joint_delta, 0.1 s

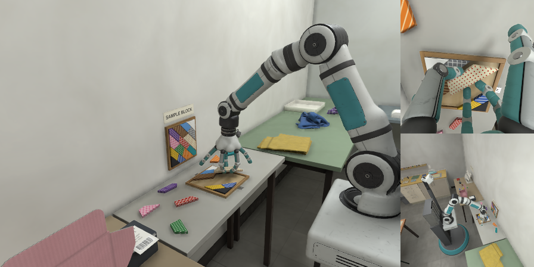R joints 11 22 108 0 48 -142, 567 -94 45, 4 0 -100, -65 76 -3, 35, tips 0 -26 147, 104 -34 136, 15 20 147, -16 20 147, -105 -34 136. Torso joints 412. Base. Camera 48 778 542, 57 -76 -32, -81 -59 -4

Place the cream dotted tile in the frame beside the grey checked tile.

R496515482500522464485t500503499i500500500m498497499r501498499l500500500 B500500500
